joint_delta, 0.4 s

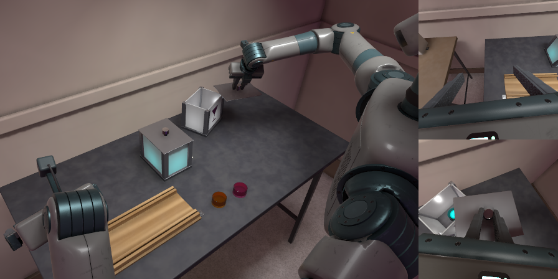R joints 83 72 -94 115 -131 89 104, 580 -557 214, 31 -48 -82, -84 -54 0, 25. L joints 41 64 -23 121 -115 74 25, 646 374 346, 69 -24 -69, -29 -96 4, 128. Torso joints 790. Camera 204 622 908, 30 -72 -63, -90 -44 8

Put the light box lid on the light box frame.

R504476514451503375307475 L499501500500500499500500
